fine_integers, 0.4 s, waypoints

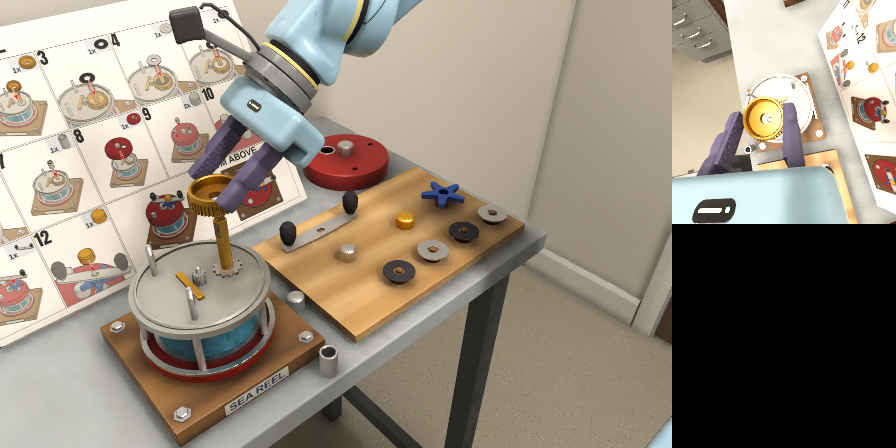R 548 320 185, 8 78 -62, 100 -9 1, 45. Camera 137 515 449, 62 -52 -59, -65 -76 -1
54775,32044,18531,-17695,-16210,-8640,4462

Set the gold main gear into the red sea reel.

54862,31980,17866,-17692,-16203,-8639,3516
